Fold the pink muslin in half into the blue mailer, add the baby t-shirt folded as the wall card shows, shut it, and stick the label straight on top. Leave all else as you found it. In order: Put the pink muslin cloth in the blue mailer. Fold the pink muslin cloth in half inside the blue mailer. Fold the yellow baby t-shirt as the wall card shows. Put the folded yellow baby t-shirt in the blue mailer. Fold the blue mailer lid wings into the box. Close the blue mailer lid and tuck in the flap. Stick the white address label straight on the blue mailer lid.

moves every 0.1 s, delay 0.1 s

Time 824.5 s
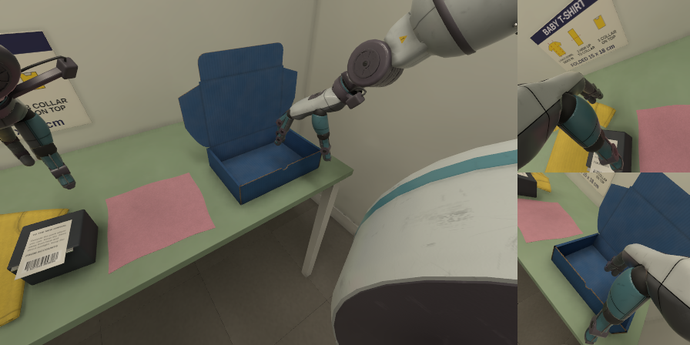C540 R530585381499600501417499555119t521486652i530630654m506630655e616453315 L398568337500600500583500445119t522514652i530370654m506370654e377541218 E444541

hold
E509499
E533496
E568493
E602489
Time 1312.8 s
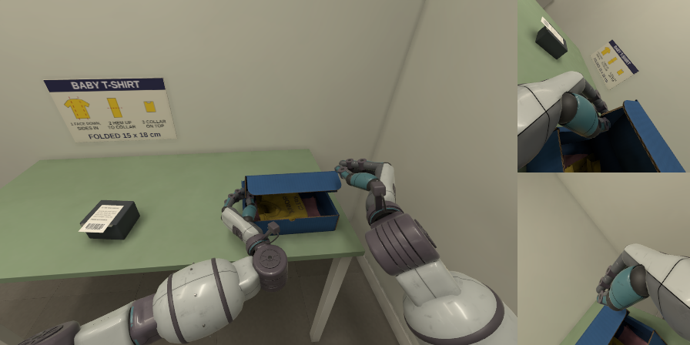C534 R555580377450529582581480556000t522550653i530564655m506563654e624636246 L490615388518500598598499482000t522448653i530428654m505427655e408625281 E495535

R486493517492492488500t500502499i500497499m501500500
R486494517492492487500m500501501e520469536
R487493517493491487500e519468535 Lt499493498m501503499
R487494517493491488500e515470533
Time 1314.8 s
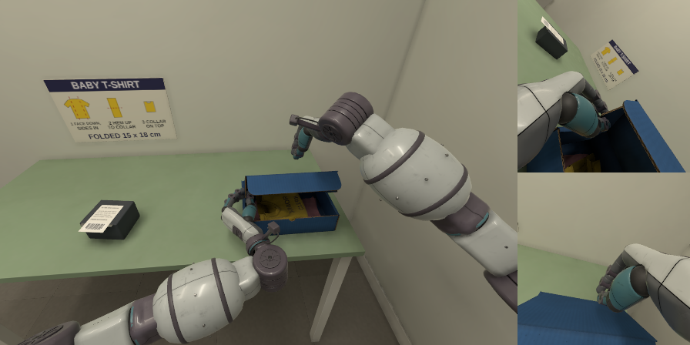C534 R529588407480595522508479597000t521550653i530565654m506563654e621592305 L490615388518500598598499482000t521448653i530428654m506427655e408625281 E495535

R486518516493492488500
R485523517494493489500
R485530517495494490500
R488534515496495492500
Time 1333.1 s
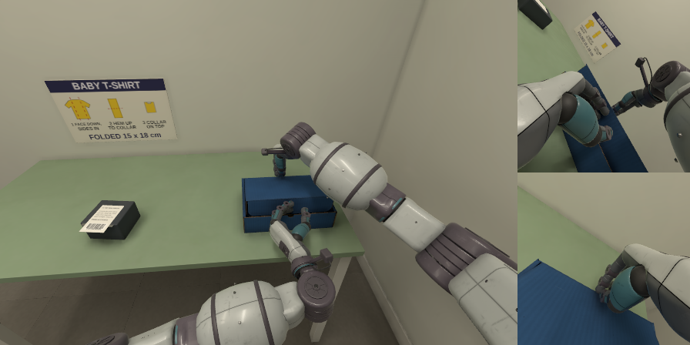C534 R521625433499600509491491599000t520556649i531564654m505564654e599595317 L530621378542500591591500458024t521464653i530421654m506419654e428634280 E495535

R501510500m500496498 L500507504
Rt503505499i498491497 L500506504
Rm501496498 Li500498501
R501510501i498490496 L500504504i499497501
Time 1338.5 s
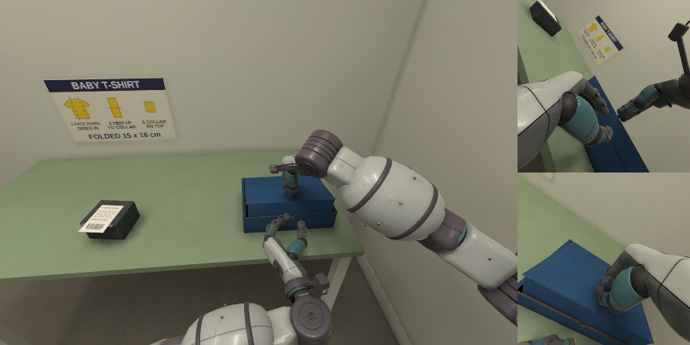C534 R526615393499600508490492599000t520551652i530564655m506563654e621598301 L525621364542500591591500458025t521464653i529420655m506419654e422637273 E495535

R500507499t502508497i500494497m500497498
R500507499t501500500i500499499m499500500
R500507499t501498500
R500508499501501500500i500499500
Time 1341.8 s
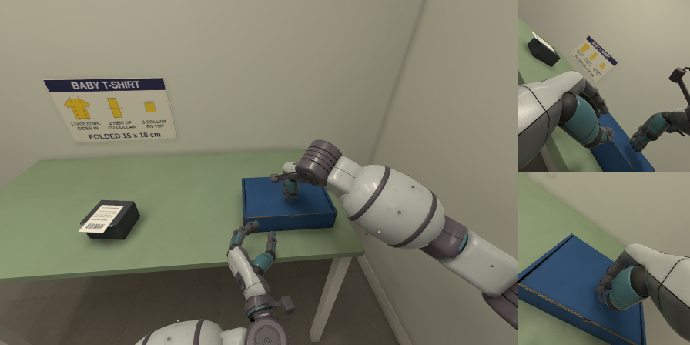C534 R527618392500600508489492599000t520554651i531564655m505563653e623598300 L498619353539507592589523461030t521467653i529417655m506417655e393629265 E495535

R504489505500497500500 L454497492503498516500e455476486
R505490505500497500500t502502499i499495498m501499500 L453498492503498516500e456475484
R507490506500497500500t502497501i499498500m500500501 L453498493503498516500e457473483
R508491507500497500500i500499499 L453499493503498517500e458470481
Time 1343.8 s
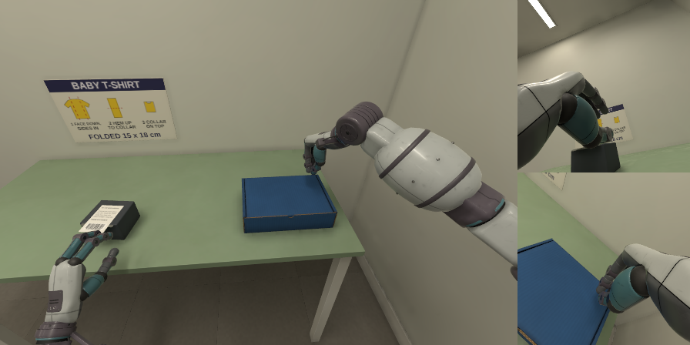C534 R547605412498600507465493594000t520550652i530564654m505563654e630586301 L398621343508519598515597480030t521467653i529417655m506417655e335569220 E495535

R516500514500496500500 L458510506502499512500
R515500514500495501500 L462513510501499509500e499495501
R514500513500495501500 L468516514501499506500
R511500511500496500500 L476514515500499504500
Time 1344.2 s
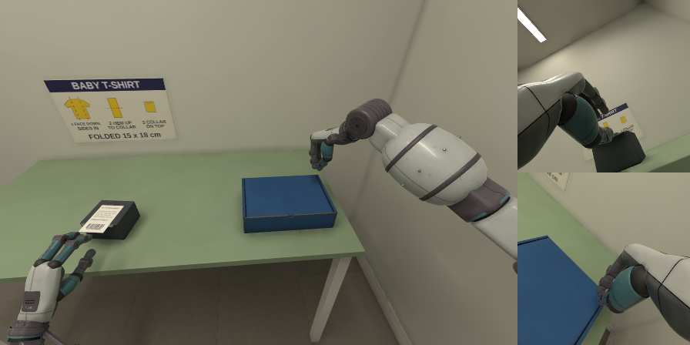C534 R553604418497600507459493591000t520550652i530564654m505563654e631585302 L382626346504517598502598482030t521467653i529417655m506417655e335567219 E495535

R508500508 L483511511500499503500
R504500504501499500500 L491506505
L497502501
hold
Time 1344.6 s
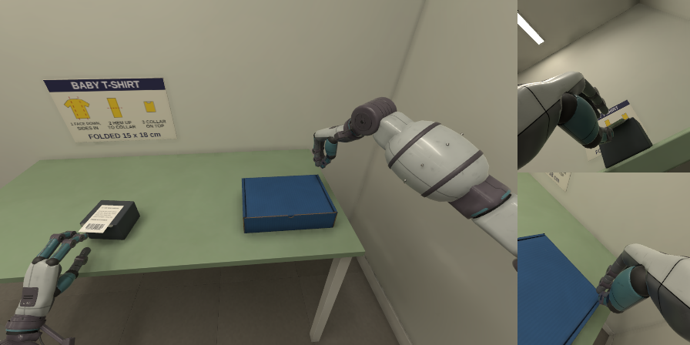C534 R556604420497600507457492590000t520550652i530564654m505563654e631584302 L378629349503517598499598483030t521467653i529417655m506417655e335569220 E495535

hold
hold
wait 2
L500499499
R500501500
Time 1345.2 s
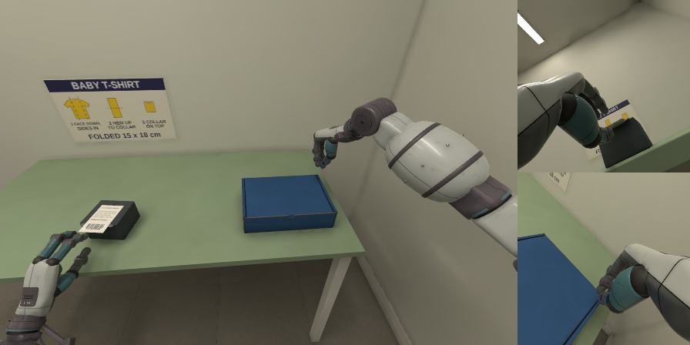C534 R556605420497600507457492590000t520550652i530564654m505563654e631584302 L378629349503518598499598482030t521467653i529417655m506417655e335569220 E495535

hold
hold
Rt501500500
L500501501
L500502504
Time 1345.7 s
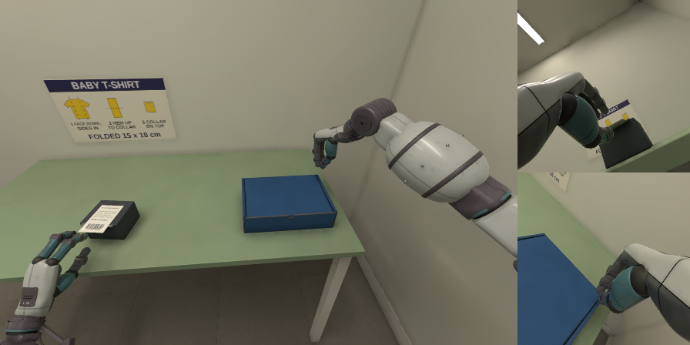C534 R556605420497600507457492590000t520550652i530564654m505563654e630584302 L378629349503518598499598482030t521467653i529417655m506417655e335569220 E495535

L500503508
L500503512
L500503514
L500503516
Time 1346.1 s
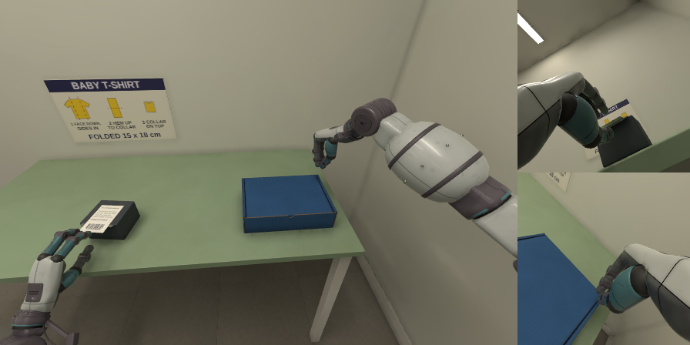C534 R556605420497600507457492590000t520550652i530564654m505563654e630584302 L378630354503517598499598483030t521467653i529417655m506417655e336571223 E495535

L500502517
L501501516
L501500513
L500500509
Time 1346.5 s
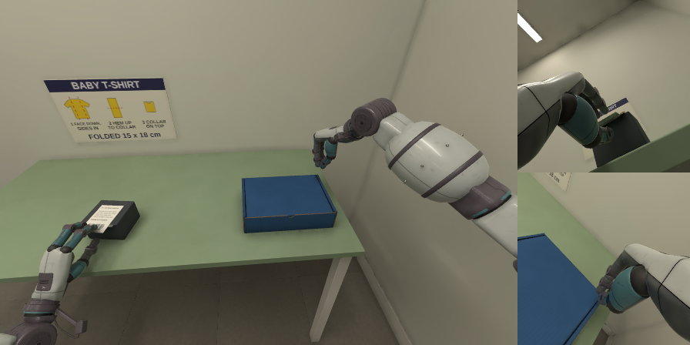C534 R556605420497600507457492590000t520550652i530564654m505563654e630584302 L378631360503517598499598483030t521467653i529417655m506417655e338574227 E495535

L500500506
hold
hold
hold
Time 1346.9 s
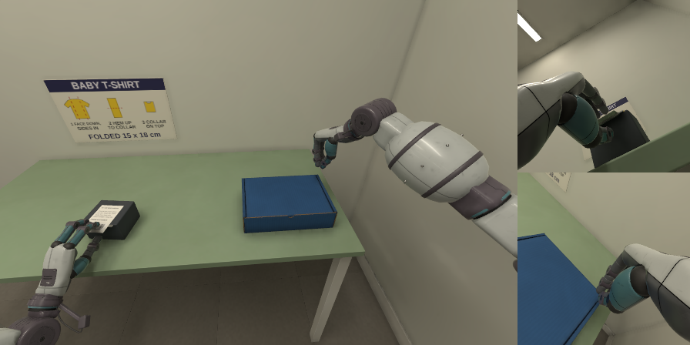C534 R556605420497600507457492590000t520550652i530564654m505563654e630584302 L378631362503518598499598482030t521467653i529417655m506417655e338575227 E495535

Lt500496500i500505500m500504500
Lt500495500i500506500m500505500
Lt500495500i500506500m500505500
Lt500496500i500506500m500505500
Lt500496500i500506500m500505500
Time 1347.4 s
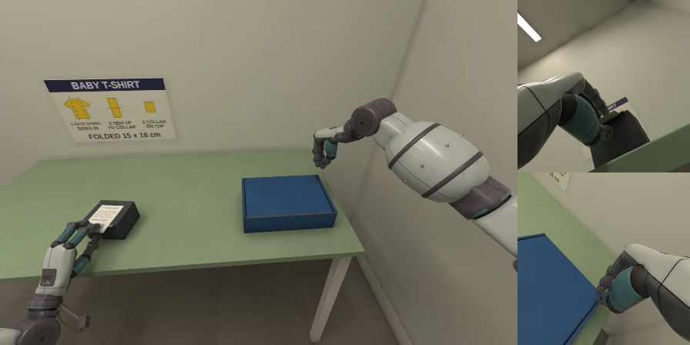C534 R556605420497600507457492590000t520550652i530564654m505563654e630584302 L378631362503518598499598482018t522462653i529424655m506423655e338575227 E495535

Lt500496500i500506500m500505500
Lt500496500i500501499m500505500
Lt500496500m499500500
Lt499495500m500499499
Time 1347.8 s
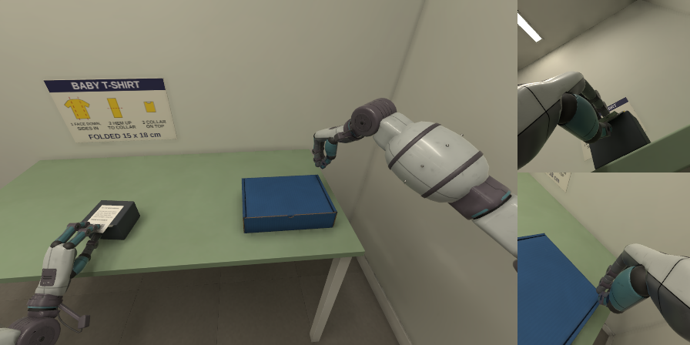C534 R556605420497600507457492590000t520550652i530564654m505563654e630585302 L378631362503517598499598483011t522457653i529426655m506427655e338575227 E495535

Lt499495500
Lt500495500
Lt500495500
Lt500499500
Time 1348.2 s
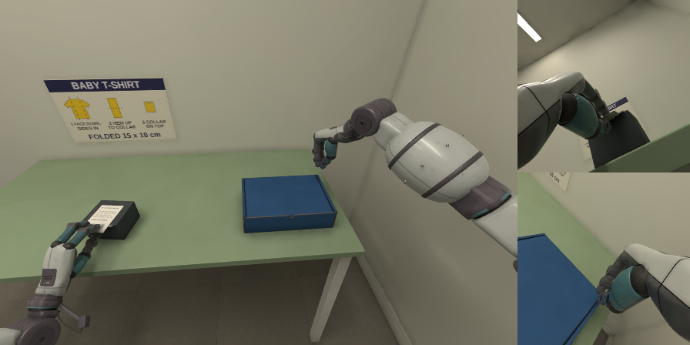C534 R556605420497600507457492590000t520550652i530564654m505563654e630585302 L378631362503517598499598483006t521451653i529425655m506425654e338575227 E495535

Lt500496498i500504499m500502499
Lt501492496i500507498m500504499
Lt501489495i500509497m500504498
Rt502501500 Lt501492497
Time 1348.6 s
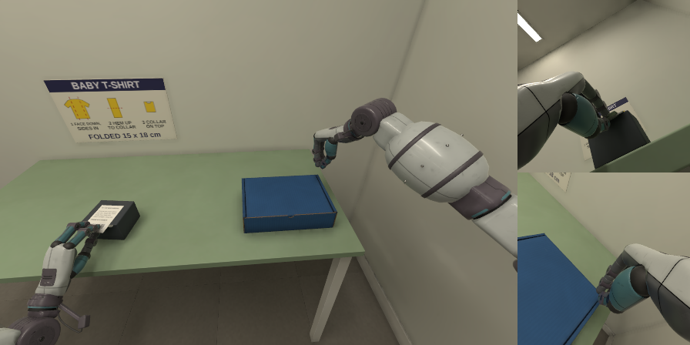C534 R556605420497600507457492590000t520550652i530564654m505563654e630584302 L378631362503517598499598483000t522445651i530428654m506427653e338575227 E495535

Lm500503499
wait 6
Rt501501500
Lm500503499
hold
Ri500499500
hold
hold
hold
hold
Ri500498499
hold
hold
L500500500
L500499500
L500497500
L500496500
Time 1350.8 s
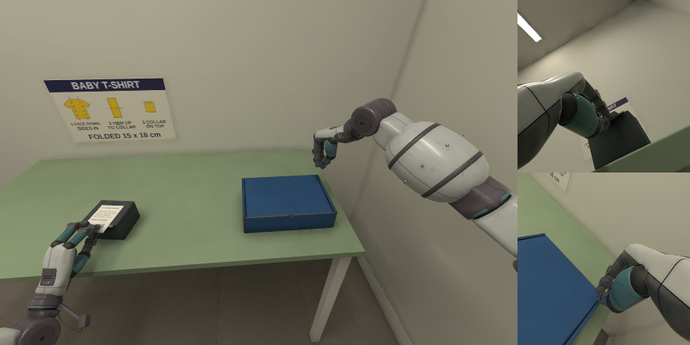C534 R556605420497600507457492590000t520550652i530564655m505563654e630585302 L378630362503517598499598483000t522445651i530428654m506427654e338574227 E495535

L500496500
L500496500e499496502
L500496500
L500496500
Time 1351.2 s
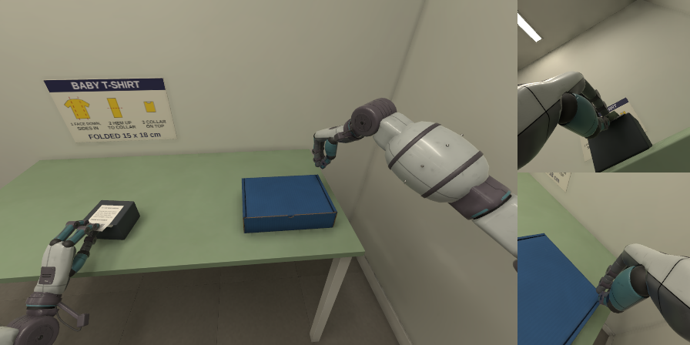C534 R556605420497600507457492590000t520550652i530564655m505563654e630584302 L378628362503517598499598483000t522445651i530429654m506428654e337573227 E495535

L500496500
L500496499
L500497499m500503499
hold
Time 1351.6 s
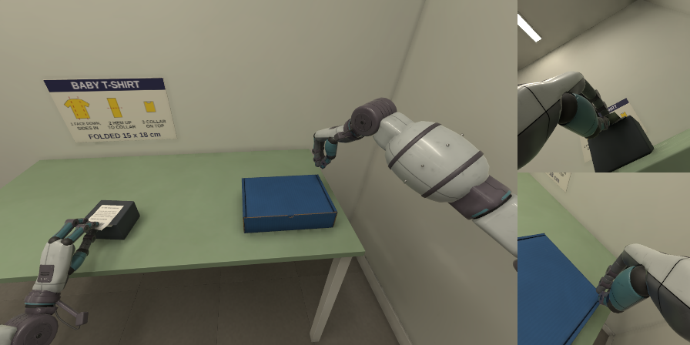C534 R556605420497600507457492590000t520550652i530564655m505563654e630584302 L378627362503518598499598482000t522445651i530429654m506428654e337572227 E495535

hold
hold
L500499500
L500497501499500500500
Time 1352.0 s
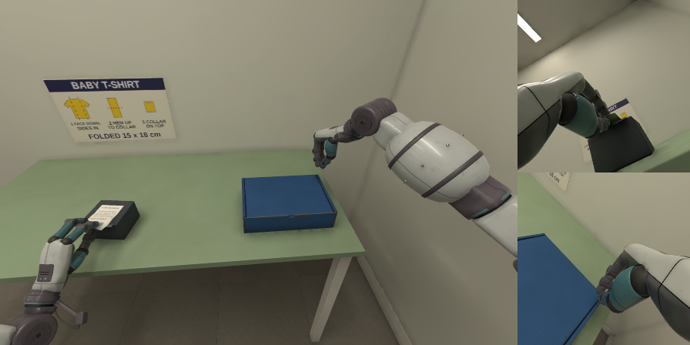C534 R556605420497600507457492590000t520550652i530564655m505563654e630584302 L378627362503518598499598482000t522445651i530429654m506428654e337572227 E495535

L500496502498500500500
L500495503497500500500
Rt502501500i500498499 L500495504497500500500t501496499i500504499m500502499
L500495504497500500500t500498499i500503499m500501499
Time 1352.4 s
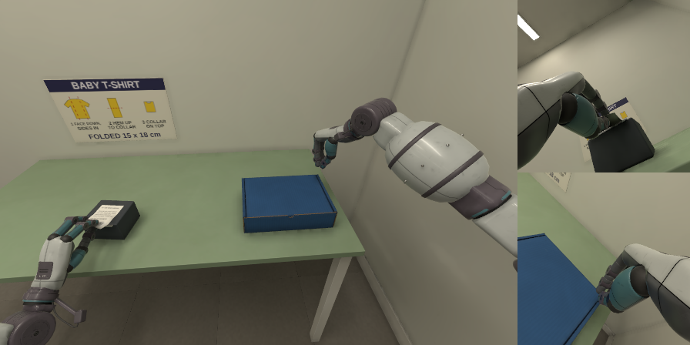C534 R556605420497600507457492590000t520550652i530564655m505563654e630584302 L378625363503520598499598480000t522445651i530429653m506428654e336570226 E495535

L500495504
L500494504498500500500
Rt501501500 L500494503497500500500
L500494503497500500500t501497499
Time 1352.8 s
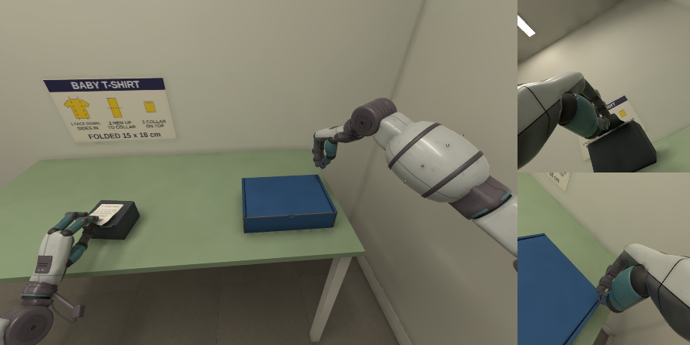C534 R556605420497600507457492590000t520550652i530564654m505563654e630584302 L378623364503524597499597476000t522446651i530429654m506428653e336568225 E495535

L500494503497500500500
L500494503497500500500
L500494503497500500500
L500494503497500500500
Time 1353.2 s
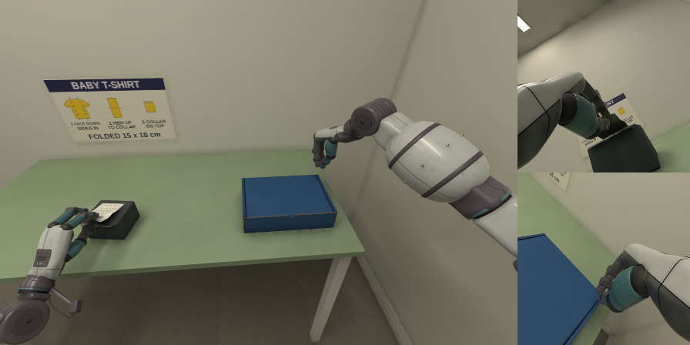C534 R556605420497600507457492590000t520550652i530564654m505563654e630584302 L378621366503528596500596472000t522446651i530429654m506428653e335566223 E495535

L500494503497500500500
L500494502497500500500
L500494502497500500500
L500494503497500500500
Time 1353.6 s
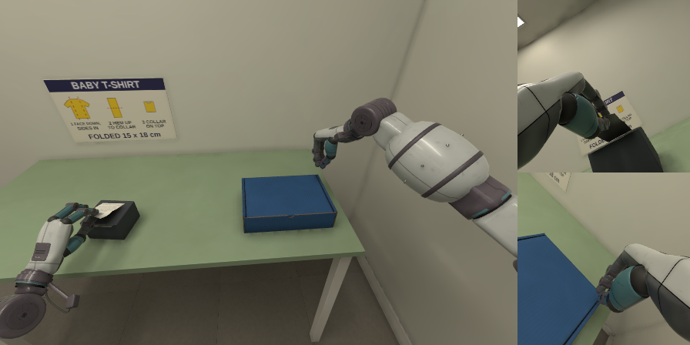C534 R556605420497600507457492590000t520550652i530564654m505563654e630584302 L378618367503532595500595468000t522446651i530429654m506428653e334564222 E495535

L500494503497500501500
L500495503497500501500
L500494502497500500500
L500494503
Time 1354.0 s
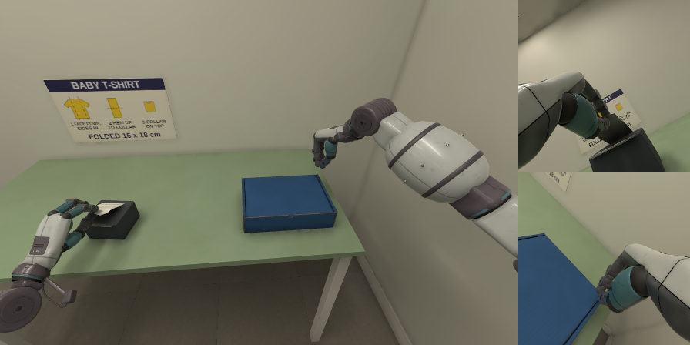C534 R556605420497600507457492590000t520550652i530564654m505563654e630584302 L378616368502536593499593464000t522446651i530429654m506428653e334562221 E495535

Ri500498500 L500493503498500500500
L500494503497500500500
L500494502497500500500
L500495502497500500500
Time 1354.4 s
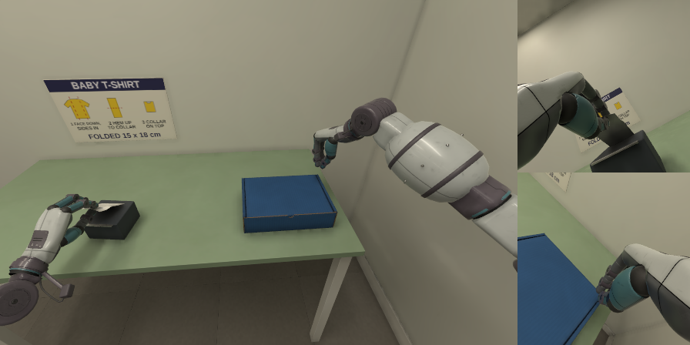C534 R556605420497600507457492590000t520550652i530564655m505563654e630584302 L378614369502540592499592460000t522446651i530429654m506428653e333560220 E495535

L500495502497500500500
L501494502
L500493502498500500500
Ri499498499 L500493502
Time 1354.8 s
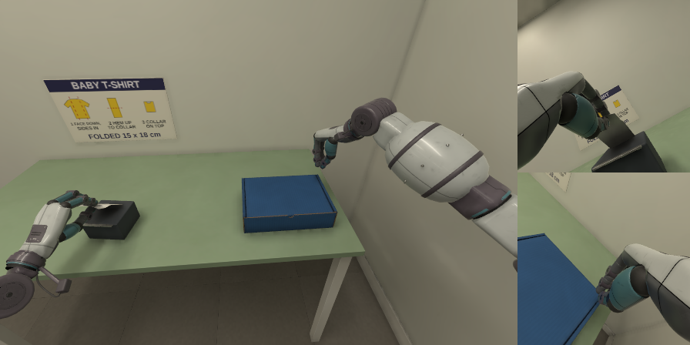C534 R556605420497600507457492590000t520550652i530564655m505563654e630584302 L378612370502543590499590457000t522446651i530429654m506428653e333558219 E495535

L500494502
L500495501499501500500
Ri500498499 L500494502
L500494502499500500500
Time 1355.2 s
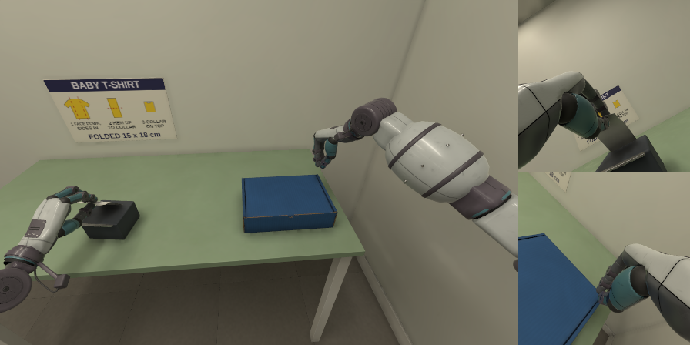C534 R556605420497600507457492590000t520550652i530564655m505563654e630584302 L378609370503545589499590455000t522446651i530429654m506428653e333557218 E495535

L501494501
L500494501499500500500
L500494501t501496499
L500494501
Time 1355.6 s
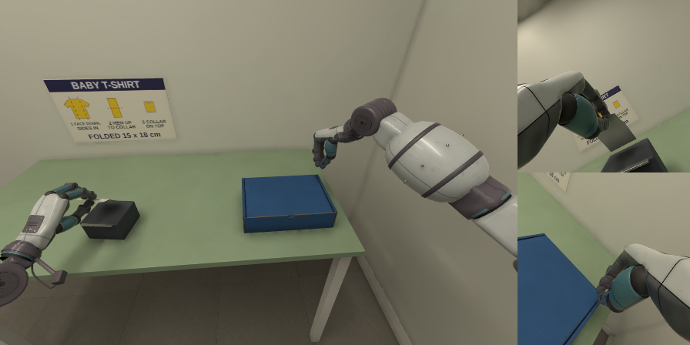C534 R556605420497600507457492590000t520550652i530564654m505563654e630584302 L378607371503545589499589455000t522446651i530429654m506428653e333556218 E495535

L500494501499500500500
L500494502
L500494502
L500495501
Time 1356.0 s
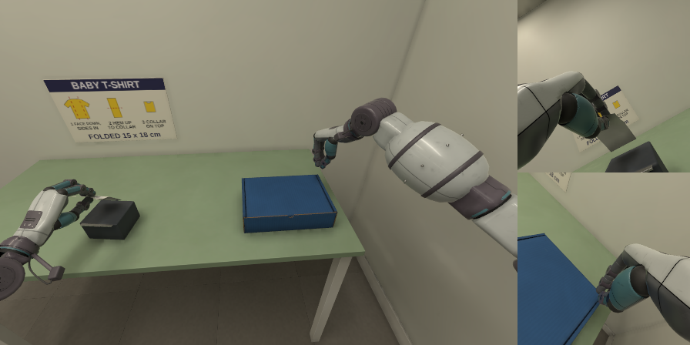C534 R556605420497600507457492590000t520550652i530564654m505563654e630584302 L378604372503547588499589453000t522445651i530429654m506428653e333555217 E495535

hold
hold
hold
R500500500500497500500t501500500i500499500m500501500 L506499501
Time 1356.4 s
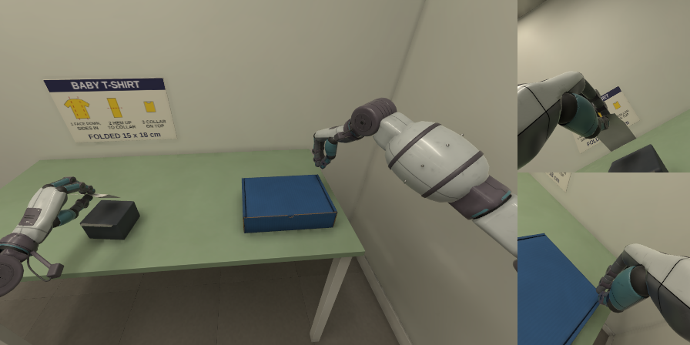C534 R556605420497600507457492590000t520550652i530564654m505563654e630584302 L378603372503547588499589454000t522445651i530429654m506428653e333555217 E495535

R499500500500494499500t501495500i500504500m500506500 L513498503
R499500501499491499500t501488501i500513502m500513500 L522497505
R499501501499489500500t501486501i500514501m500513500 L528496506e502503514
R499501501499487500500i500512500m500512500 L533496508
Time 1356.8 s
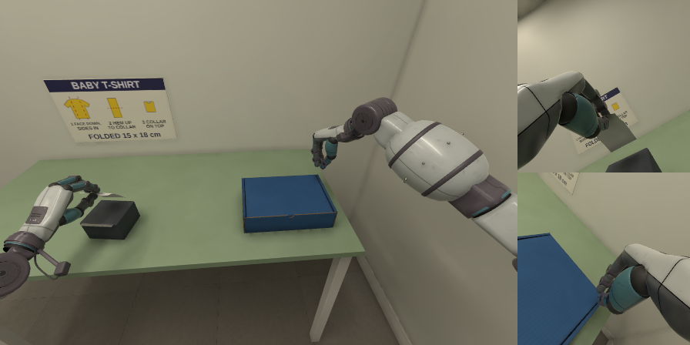C534 R555605420497600506448493585009t521543653i530572656m505572654e630584303 L385602373503547588499588453000t522445651i530429654m506428653e333557221 E495535

R499501500499485499500 L536494509
R498501500499484499500 L539496508499500500500
R498501501500485499500 L538496508
R498501501500486500500 L538497508
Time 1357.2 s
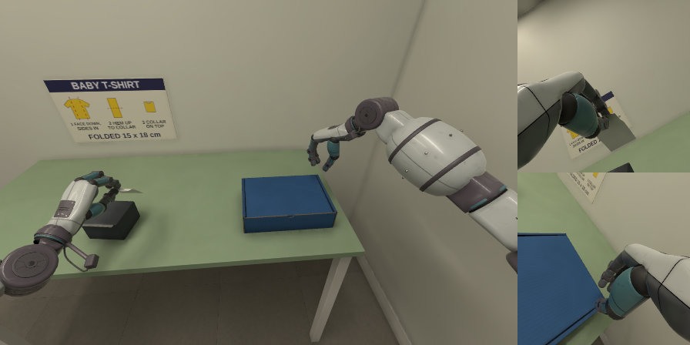C534 R554605420497600505431494572025t521535653i530580655m505581654e627583305 L400601377503547588499588453000t522445651i530429654m506428653e335561229 E495535

R499501500499488500500 L538498508500499500500
R500501500499490499500 L539498508
R499500501500492499500 L539499508500499500500e511512529
R499500501499493500500 L539499507500499500500e512511530
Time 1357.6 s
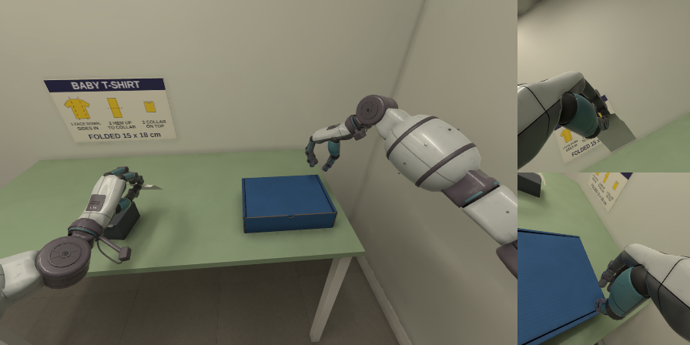C534 R554606420497600504420495560025t521535653i530581655m505581654e625582307 L415600380502547588499588453000t522445651i530429654m506428653e339567240 E495535

R499501500499493500500 L539499507500498500500
R500501500500493500500 L539499508
R500500500500493499500 L539499508500499500500
R499500500499493499500 L539499507500499499500
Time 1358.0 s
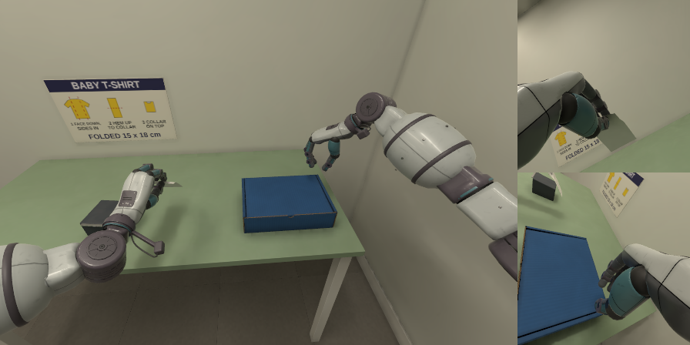C534 R554606420497600504414496551025t521535653i530581655m505581654e623582309 L432599384500548588500588452000t522445651i530429654m506428653e345573253 E495535

R499501500499493500500 L539499507e521513532
R499501500500493500500 L539500508500498500500
R500501501500493500500 L539499508
R499501501500493499500 L539500507500499500500
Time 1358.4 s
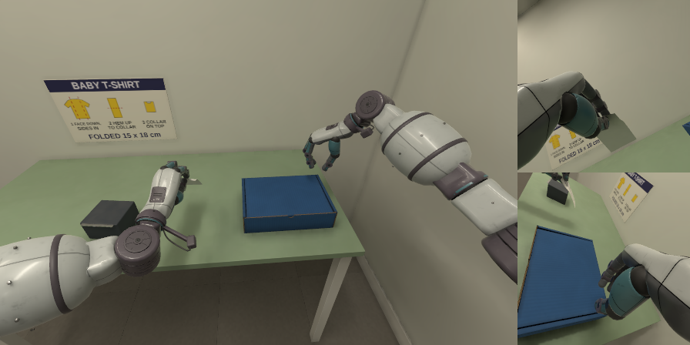C534 R553606420497600503409497542025t521535653i530581655m505581654e620581311 L448599387498548588502588452000t522445651i530429654m506428653e354579266 E495535

R499500500499493499500 L539499508501499499500e526513530
R499500500499493500500 L539499508501498499500
R499501500499493500500 L540499508
R499502500500493500500 L539501507
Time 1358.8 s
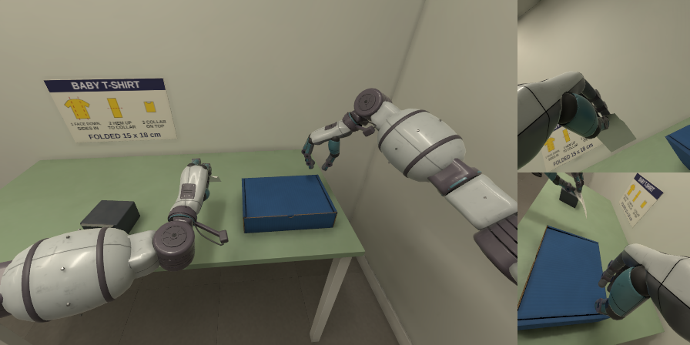C534 R553607420498600502405497533025t521535653i530581655m505581654e618580313 L464599390497547588504588453000t522445651i530429654m506428653e365585278 E495535

R499501500500493499500 L539500507500499500500e530510527
R500501501500493499500e495494506 L538500508e531508527
R499501501500493499500 L539500509e532509525
R499502501499493500500 L539502509e533510522
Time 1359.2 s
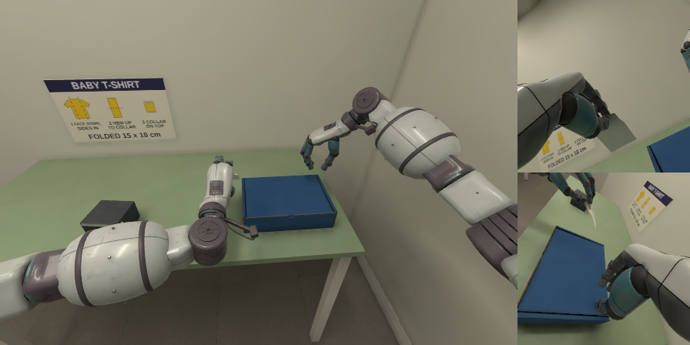C534 R553607420498600501403498523025t521535653i530581655m505581654e615578316 L480599394496547588504588453000t522445651i530429654m506428653e378589289 E495535

R498501500499493500500 L539502509e534509521
R499502500500492499500 L539502509e534508520
R499503500500492499500 L539503509e534508519
R499503501499493499500 L538504508e534508517
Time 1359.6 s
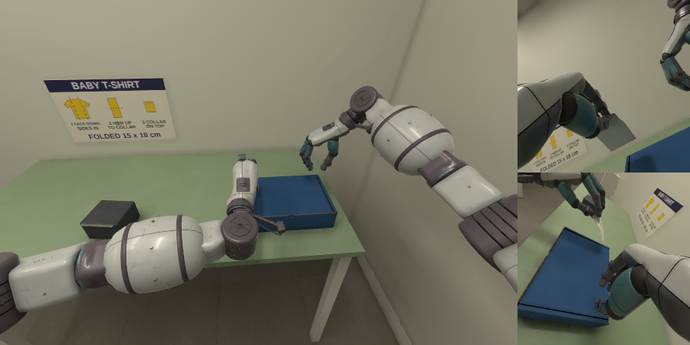C534 R552608420499600501401499512025t521535653i530581655m505581654e612577318 L496600398496547588504588453000t522445651i530429654m506428653e393593298 E495535

R498502501499493500500 L538504507e535507516
R498503501500493500500 L538505506e535507514
R499504500500493499500 L538505505e535507513
R499503500500492499500 L535508503e532507510
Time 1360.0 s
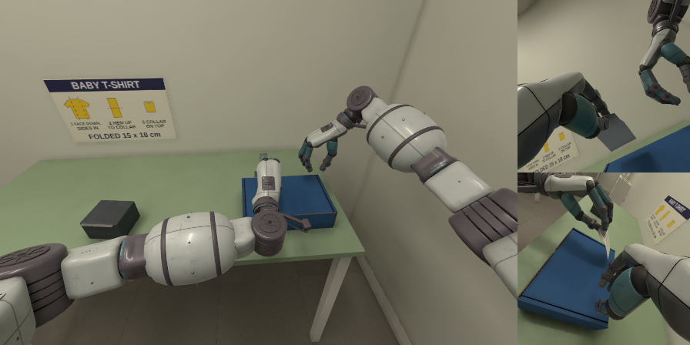C534 R552609421499600500400499503025t521535653i530581655m505581654e609576320 L510601401496547588504588453000t522445651i530429654m506428653e404595303 E495535

R498503500499493499500 L530510502e528507507
R498502500500494500500 L523510502e522506504
R499502500500496500500 L516507501
L508503500
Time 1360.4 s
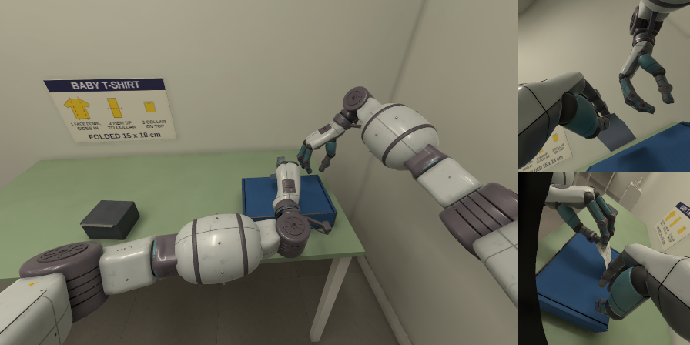C534 R551610420500600500400500492025t521535653i530581655m505581654e605575322 L524606402496547588505588453000t522445651i530429654m506428653e417599307 E495535

L503501500
hold
hold
L500502500
